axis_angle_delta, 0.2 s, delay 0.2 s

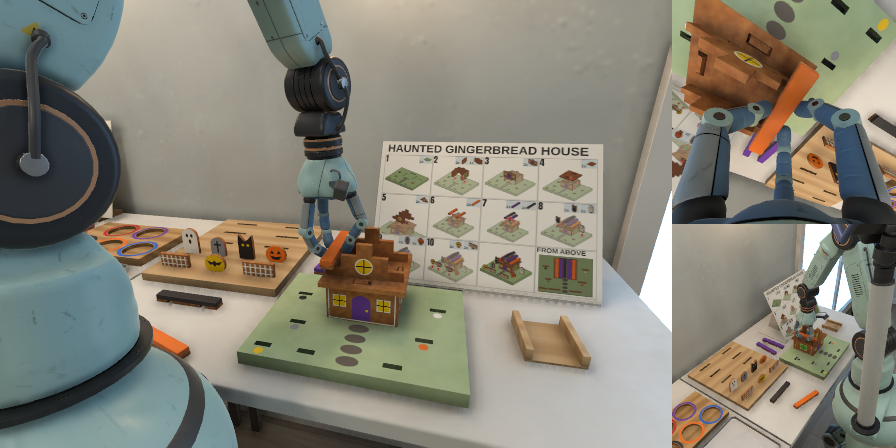R 319 -147 129, 0 -6 -100, -1 100 -6, 28, tips 0 -23 146, 19 11 145, -19 11 145. Base. Camera -217 -312 373, 90 26 -34, 27 -96 -2

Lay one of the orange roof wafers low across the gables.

position: 0.0 -0.3 -0.2; rotation: -1.00 0.00 0.00 0.6; gripper: 1.3; thumb: 0.0 0.3 -0.1; index: 0.0 -0.3 0.0; middle: 0.0 -0.2 0.0
base: 0.0 0.0 0.0
